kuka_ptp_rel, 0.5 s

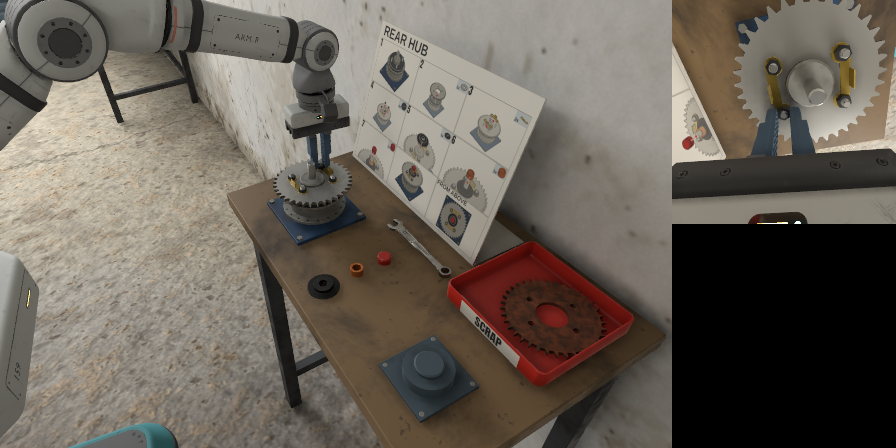R joints -14 51 61 0 68 102, 733 163 96, -1 0 -100, -100 -3 1, 12. Torso joints 483. Base. Camera 498 -594 605, 25 72 -65, 93 -36 -4

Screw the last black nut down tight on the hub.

PTP_REL {A1 -0.02, A2 -0.03, A3 0.10, A4 -0.01, A5 -0.13, A6 -10.77}
GRIP(27.2)
